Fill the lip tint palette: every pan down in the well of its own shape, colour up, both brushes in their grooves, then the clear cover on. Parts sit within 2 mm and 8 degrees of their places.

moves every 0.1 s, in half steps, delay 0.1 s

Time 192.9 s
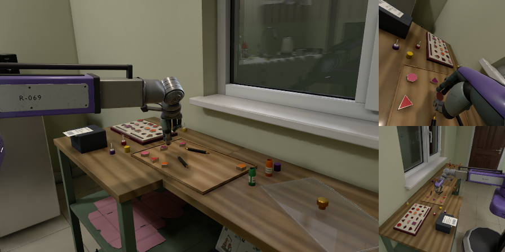C517 R478590499499600503486497599018t515530622i524562623m506564623r491530575l482532567e464539458

R442500607502490501500
R442502607502490501500
R442502607502492501500
R442504605503492499500
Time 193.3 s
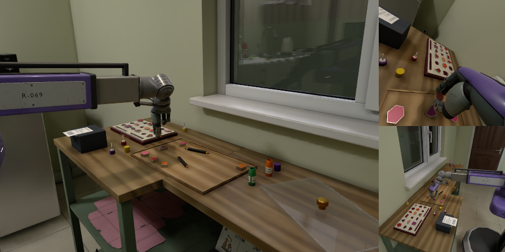C517 R466590520499600503480497598018t515530622i524562623m506564623r491530575l482532567e457539476

R442506605503492499500
R443508604502490501500
R446510598502492501500
R455514582502492501500
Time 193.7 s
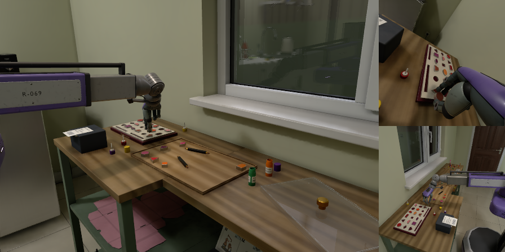C517 R455592541499600503474497597018t515530622i524562623m506564623r491530575l482532567e449540495

R463518566
R478522542502496501500
R488522523
R495514509
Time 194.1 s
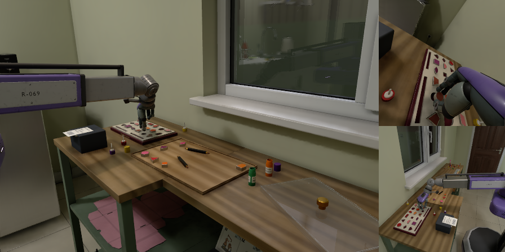C517 R447596555499600503470497595018t515530622i524562623m506564623r491530575l482532567e445543508

hold
hold
hold
hold
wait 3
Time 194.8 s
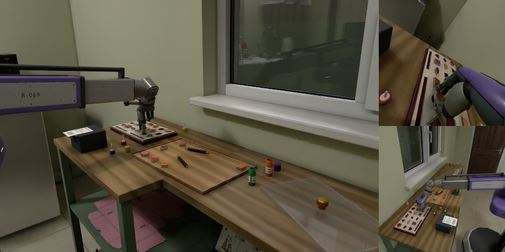C517 R447598556498600503470496595018t515530622i524562623m506564623r491530575l482532567e445545509

R499502497500502500500
R502506496502504501500i500499500
R502508496502504501500t500501500m500499500
R499508497t500499500i500501500m500501500r500500499
R498506499r500501500
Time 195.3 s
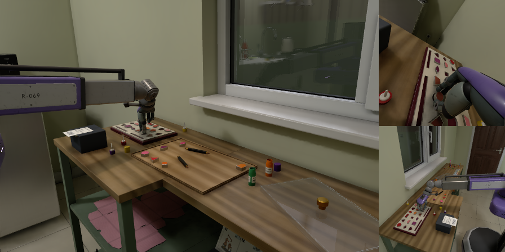C517 R447599556498600504472496596018t515530622i524562623m506564623r491530575l482532567e445547508

R498504499t500499500i500502500m500502500r500500501
Rt500499500r500499500
Rt500497500i500503500m500503500r500499500
Rt500496500i500502500m500502500r500500499
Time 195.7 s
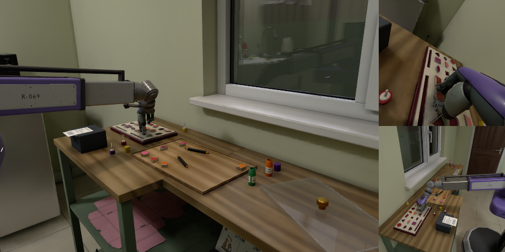C517 R447600556498600504472496596021t515529622i524564623m506566623r491530576l482532567e444548508

hold
Rt500496500
hold
hold
hold
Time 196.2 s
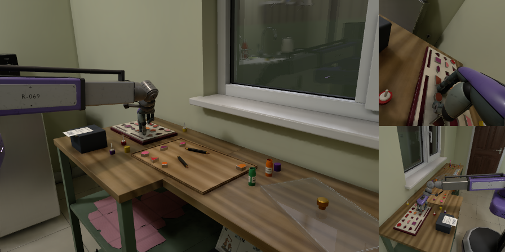C517 R447600556498600504472496596026t515525622i524566623m506568623r491530575l482532567e444548508

R500484496
R501470489t501497501i500502500m500502500
R504460471500498500500t500496500i500506500m500505500r500500501l500500502
R508462450500494500500t500498500i500506500r500501502
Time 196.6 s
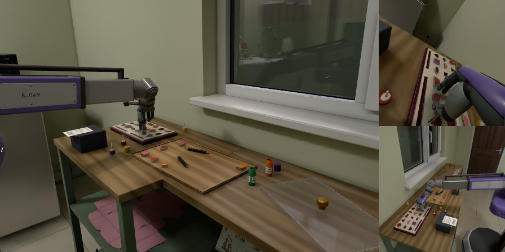C517 R447597555498600504472495596029t515524622i524567623m506569623r491530575l482532567e444546508

R512468425500492500500
R515474406498490499500l500501502
R516482391498490499500
R518490388498488499500
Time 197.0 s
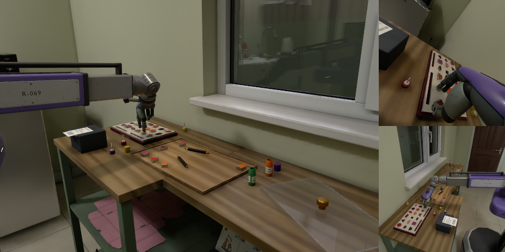C517 R450591540499600504467496594036t515522622i524572623m506573623r491531578l482532569e446540496

R519496386498488499500l500500501
R519500386498488499500
R517506389497488501500
R516512396497488501500
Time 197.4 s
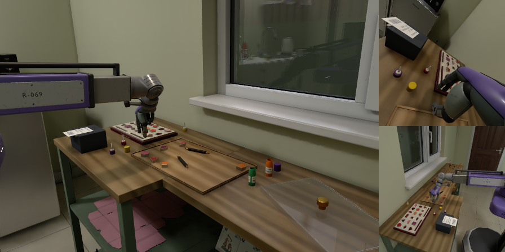C517 R453591519499600504460496591036t515522622i524572623m506573623r491532578l482532570e449539478

R515518411497490501500
R511522427498492499500
R508524450
R503524472
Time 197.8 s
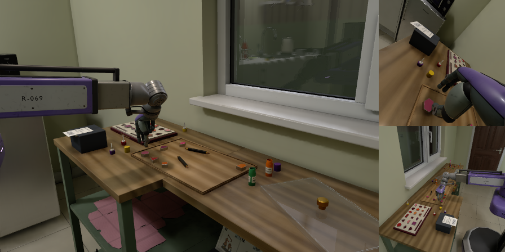C517 R456594502499600503454496589036t515522622i524572623m506573623r491532578l482532570e452542464

R502518488
hold
hold
hold
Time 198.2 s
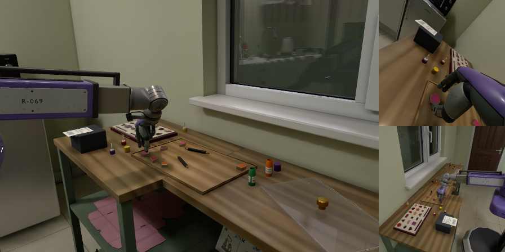C517 R456597500499600503454497589036t515522622i524572623m506573623r491532578l482532570e453544461

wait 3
R501506498
R501516498
R501522498
R500522500t500502500i500497500m500498500
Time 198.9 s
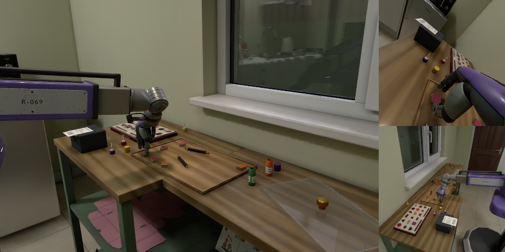C517 R457599500499600503454497589036t515522622i524572623m506573623r491532578l482532570e453546462

R498516499t500505500i500494500m500494500
R498510499i500494500
R499504497t500505500i500494500m500494500
Rt500499500i500494500m500494500
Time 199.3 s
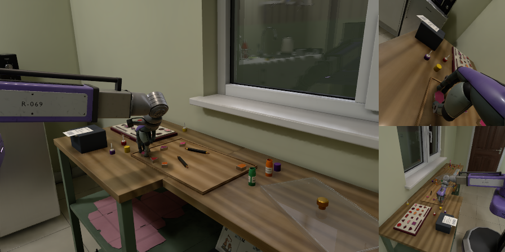C517 R456603500499600503454497589027t515526622i524567623m506568623r491532578l482532570e453549462

Rt500502499i500497499m500499499
Rr500499498l501500499
Rl501500498
Rm500499500r500499497
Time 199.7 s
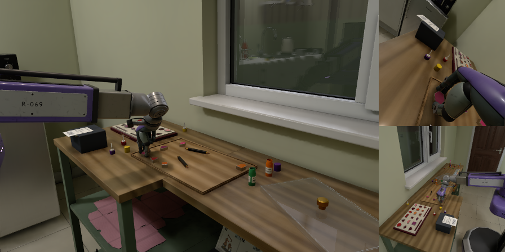C517 R457603500499600503454497589026t515525622i524565623m506567623r492531577l482532569e453549462

hold
hold
R501488498
R500476500
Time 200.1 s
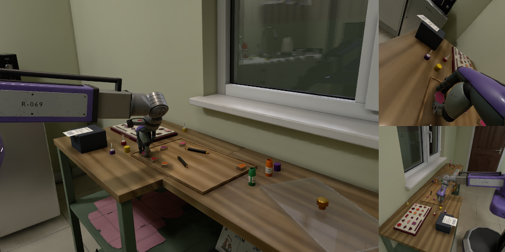C517 R457603500499600503454497589026t515525622i524565623m506566623r492531575l482532568e453549462

R502462510500502500500
R502456526
R507458551500506500500
R510464575500510500500
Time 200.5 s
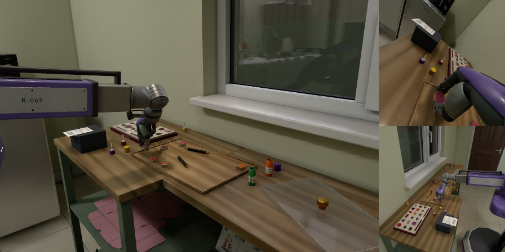C517 R457596504499600502455497589025t515526622i524564623m506566623r492531575l482532568e453544464

R512474594502512501500
R512478606502514501500
R513486609502514501500
R512490610501514498500
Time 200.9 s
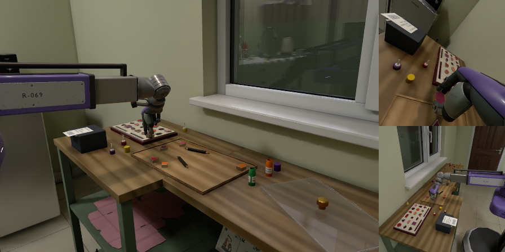C517 R459591522499600502462497593025t515526622i524564623m506566623r492531575l482532568e455540478

R514494611503514499500
R514496611503514499500
R514500611503514499500
R512502610503514499500
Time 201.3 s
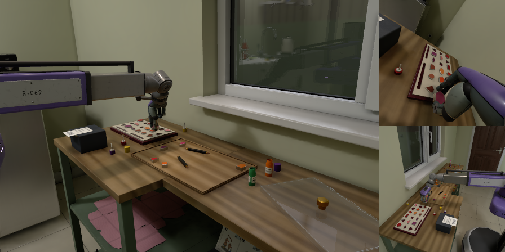C517 R462590544499600502471498596025t515526622i524564623m506566623r492531575l482532568e457539497

R513508604503514499500
R512512597503512499500
R509516582501510498500
R508520563501508498500
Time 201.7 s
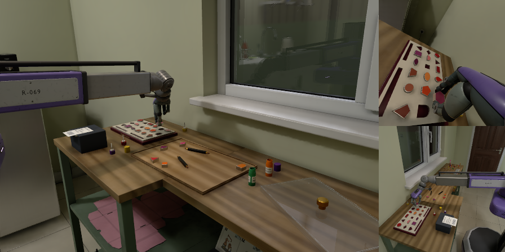C517 R464592565499600502479497598025t515526622i524564623m506566623r492531575l482532568e458540515

R505524539503506499500
R502524517
R500514504
R498504499
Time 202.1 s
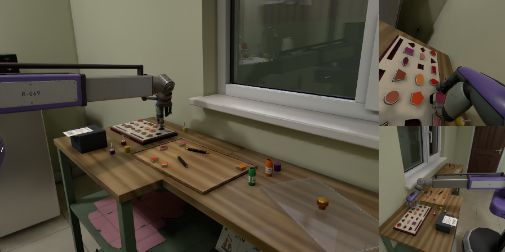C517 R465597572499600503482497598025t515526622i524564623m506566623r492531575l482532568e459545524

R499498497
hold
hold
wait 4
R496500498501488498500
